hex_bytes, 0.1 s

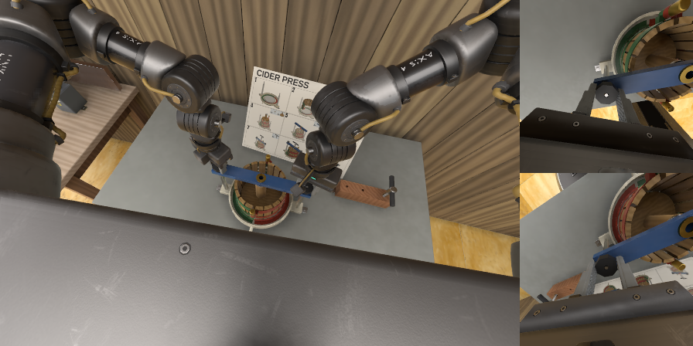R 137 536 228, 0 100 0, -88 0 47, 36. L -129 539 301, 0 100 0, 76 0 -65, 36. Base. Camera 1498, 0 89 46, 100 0 0

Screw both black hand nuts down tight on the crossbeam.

8008008008028027E88AF8088098018027FD7F48C3800800800
